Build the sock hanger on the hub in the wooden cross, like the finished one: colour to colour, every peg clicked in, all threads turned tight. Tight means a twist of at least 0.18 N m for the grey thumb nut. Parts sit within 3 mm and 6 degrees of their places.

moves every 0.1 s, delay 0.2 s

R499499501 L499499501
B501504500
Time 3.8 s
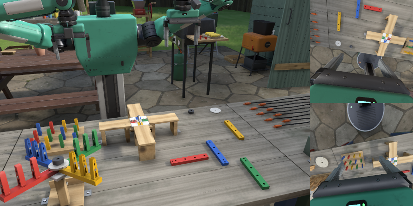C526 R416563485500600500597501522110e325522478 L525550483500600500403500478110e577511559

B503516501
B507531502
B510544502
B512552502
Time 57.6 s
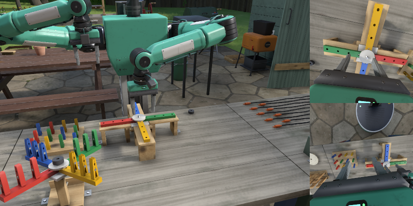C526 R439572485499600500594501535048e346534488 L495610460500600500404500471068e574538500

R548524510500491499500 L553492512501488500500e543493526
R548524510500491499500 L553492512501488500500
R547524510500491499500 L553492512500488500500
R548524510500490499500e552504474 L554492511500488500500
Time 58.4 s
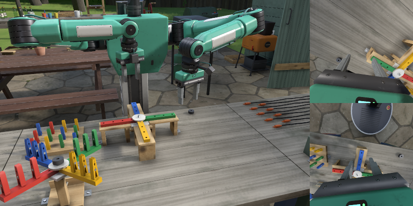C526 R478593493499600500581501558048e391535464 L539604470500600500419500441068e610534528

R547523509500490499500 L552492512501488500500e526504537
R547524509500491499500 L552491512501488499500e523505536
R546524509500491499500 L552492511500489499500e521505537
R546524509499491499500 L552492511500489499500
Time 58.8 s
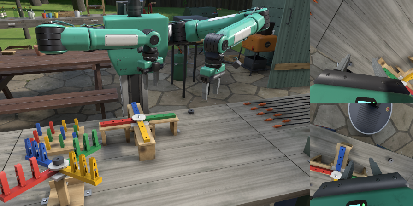C526 R502605498499600500571500570048e415540461 L565600476500600500433500426068e621536546

R546524509499491499500 L552492511500488500500
R546523509500491499500 L552493511500488500500
R546523509500491499500 L552492511500488499500
R546524508500492499500 L551491511500489499500e508505527
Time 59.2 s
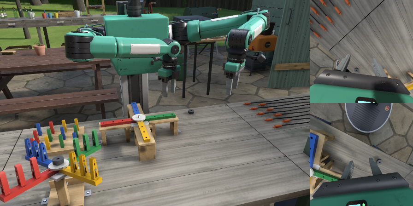C526 R523616502499600500560500580048e437548463 L588597481499600500447500415068e629539563

R543524508500493499500 L549492511500492499500e506503524
R538522507499495499500 L545493510500494499500
R525520505 L534494508
R512517502 L522496505
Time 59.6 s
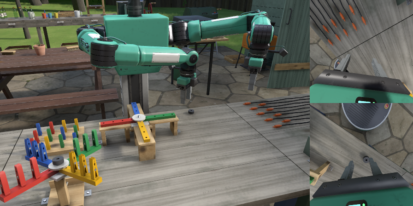C526 R541626506500600500553500585048e456555469 L609595486500600500458500409068e632542575

R502509499 L509497502
hold
R498499501500500500500
hold
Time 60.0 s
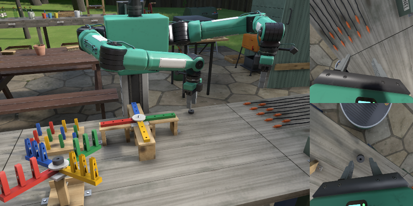C526 R543630506500600500553500585048e459558470 L613594487500600500458500409068e632543578

R500499501
hold
hold
L496498501
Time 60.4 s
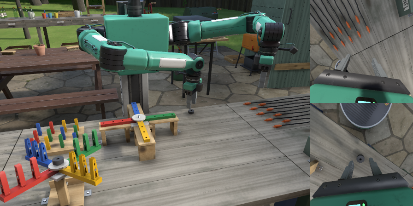C526 R543630506500600500553500585048e459558471 L613594487500600500458500409068e632543578

hold
hold
hold
R499510499
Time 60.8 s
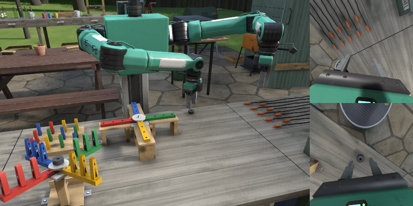C526 R543630506500600500553500585048e459558471 L613594487500600500458500409068e632543578

R499521497500500500494
R499522498 L499499500
R500516499
R499510501
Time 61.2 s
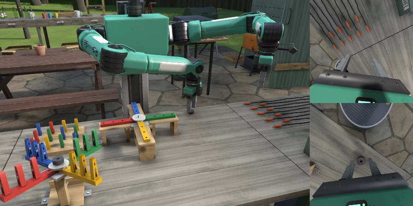C526 R543637505499600500553500585042e459562471 L613594487500600500458500409068e632543578

R498505501
R499502500
R499501500
hold
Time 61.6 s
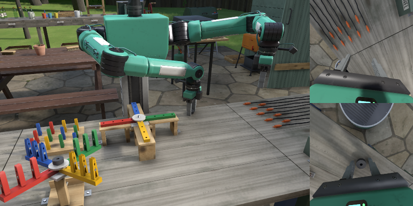C526 R543640505500600500553501585042e460564471 L613594487500600500458500409068e632543578

R499501500500500499460
R499501500501500499460
R499501501501500500468
hold
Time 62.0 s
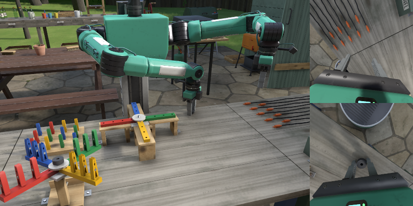C526 R543640505500600500553500585029e459564471 L613594487500600500458500409068e632543577

hold
hold
R497489500
R493477497
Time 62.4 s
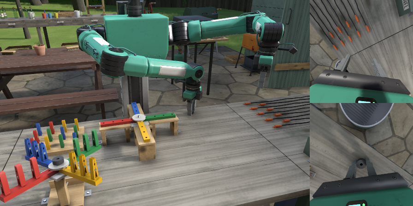C526 R543640505500600500553500585029e459564471 L613594487500600500458500409068e632543578

R481473487
R469475478500499500500
R463476472500498500500
R460478471500498500500
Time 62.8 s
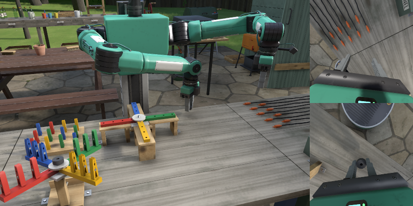C526 R536630500500600500552500585029e450558467 L613594487500600500458500409068e632543578

R460478471500498500500
R460478471
R460479471500498501500e458484495
R460481471500498501500
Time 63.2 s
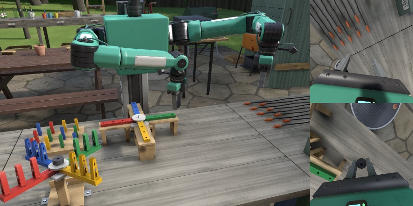C526 R517620484500600500550500587029e430552461 L613594487500600500458500409068e632543578

R460482470500498500500
R459483470500498500500
R458484470
R459484470500498500500
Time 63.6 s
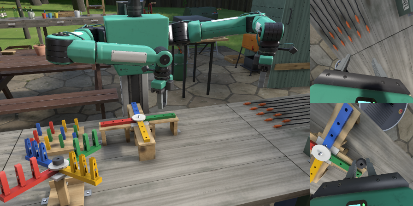C526 R502613472500600500547500588029e410547460 L613594487500600500458500409068e632543578

R462486472
R466489475499499501500
R476496483
R486503490e490501502
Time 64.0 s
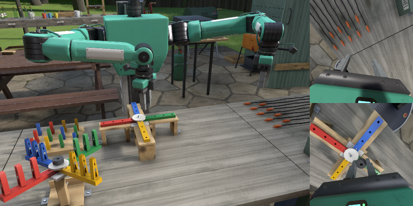C526 R485607458500600500545500589029e393545462 L613594487500600500458500409068e632543578

R493504496500500500500e496500501
hold
hold
hold
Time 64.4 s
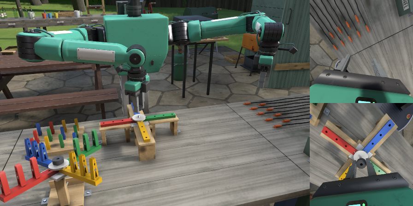C526 R482608457500600500545500589029e390545463 L613594487500600500458500409068e632543578

R499500501
hold
R498500501
R497500500
hold
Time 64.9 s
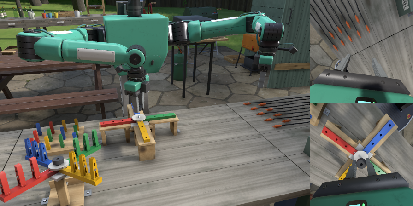C526 R482608457500600500545500589029e390545463 L613594487500600500458500409068e632543578

hold
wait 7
R499498501
hold
hold
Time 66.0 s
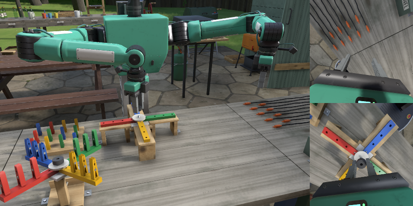C526 R482608456500600500545500589029e390545463 L613594487500600500458500409068e632543578

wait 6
R498508500
R498515500
R499514500
R500509501
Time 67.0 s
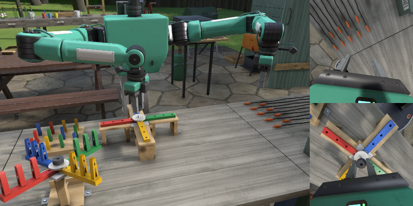C526 R482611456500600500545500589029e390547463 L613594487500600500458500409068e632543578

R499506501
R499504501
hold
R498502501500504500500
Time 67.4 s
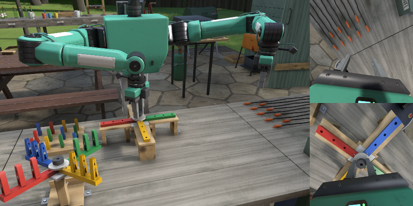C526 R482615456500600500545501589029e390548462 L613594487500600500458500409068e632543578

R498502500500524500500
R498502500500545500500
R498502500500555500500e501496500
R498502500500556500500
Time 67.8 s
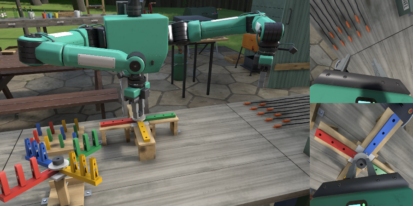C526 R482615456500600499573501568029e390549462 L613594487500600500458500409068e632543578

R498502500500557500500
R498502500500557500500
R498502500500557500500e501497500
R498502500500558500500
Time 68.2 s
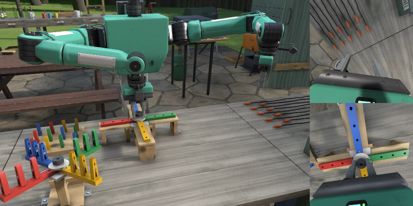C526 R482615456500600500600500502029e390547462 L613594487500600500458500409068e632543578

R498502500500558500500
R498501501500557500500
R498501501500557500500e502496500
R498501501500557500500
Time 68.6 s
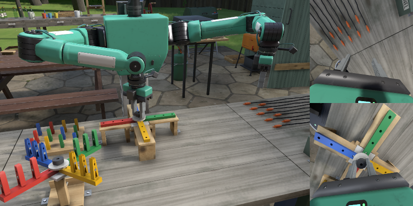C526 R482615456499600500558500419029e390546462 L613594487500600500458500409068e632543578

R497501501500557500500
R497501501500557500500e502497500
R498501501500557500500
R498501501500557500500
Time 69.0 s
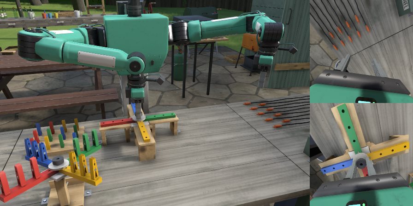C526 R482615456500600500487500401029e391543463 L613594487500600500458500409068e632543578

R498501501500558500500e504496500
R498501501500558500500
R498501501500557500500
R498501501500557500500e504496500
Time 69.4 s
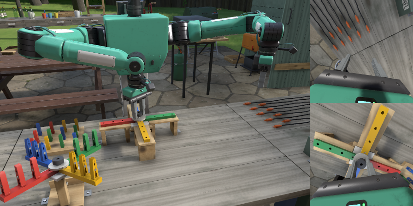C526 R482615456500600500417500445029e391541463 L613594487500600500458500409068e632543578

R498501501500557500500
R498501501500557500500
R498501501500557500500e505494500
R498501501500558500500
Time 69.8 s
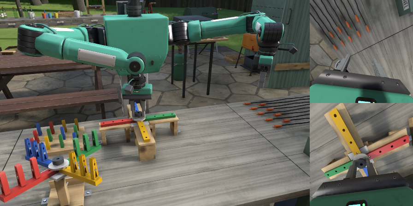C526 R482615456500600500403500526029e391540463 L613594487500600500458500409068e632543578

R498501501500557500500
R498501501500553500500e504493501
R498501501500534500500
R498501501500512500500
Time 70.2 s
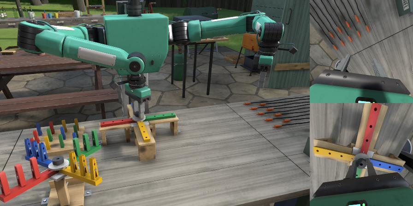C526 R482615456500600500464500593029e392536464 L613594487500600500458500409068e632543578

hold
hold
R498501501500500500513
hold
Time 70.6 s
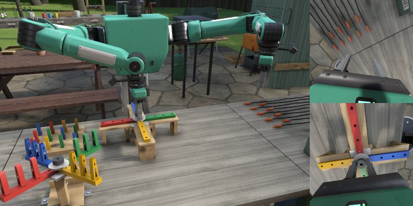C526 R482615456500600500474500597029e393535464 L613594487500600500458500409068e632543578

hold
hold
R499498501500487500500
R499498501500464500500
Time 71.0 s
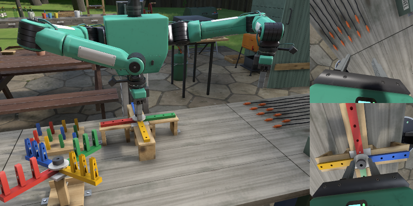C526 R482615456500600500474500597042e393535464 L613594487500600500458500409068e632543578

R499499500500447500500
R499499500500441500500
R499499501500441500500
R499499501500441499500e500505499
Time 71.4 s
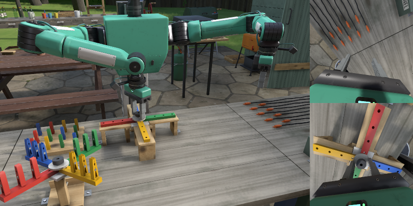C526 R482615456499600500412499548042e392539463 L613594487500600500458500409068e632543578

R499499501500441499500
R499499501500441500500
R499499501499441500500
R499498501500442499500e501505499
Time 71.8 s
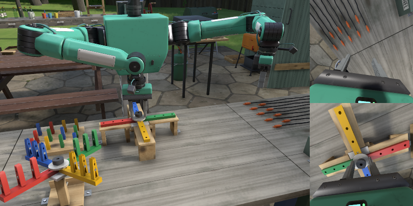C526 R482615456499600500404499473042e391541463 L613594487500600500458500409068e632543578

R499499501500441500500
R499499501500441500500
R499499501500442500500
R499499500500441499500e500503500
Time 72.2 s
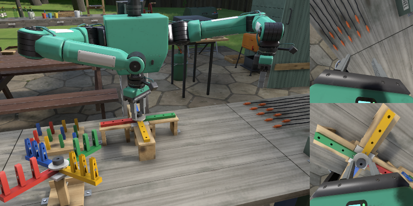C526 R482615456499600500461500408042e391543463 L613594487500600500458500409068e632543578

R499499501500441499500
R499498501500441500500
R499499501500441500500
R499499501500442500500e501505499
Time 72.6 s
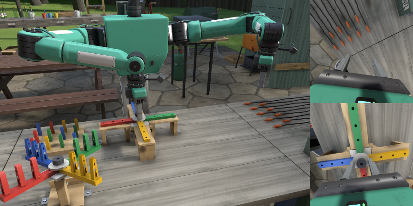C526 R482614456499600500556500417042e390545463 L613594487500600500458500409068e632543578

R498499500500441500500
R499499500500441500500
R499499501500441500500e499502500
R499499501500441499500
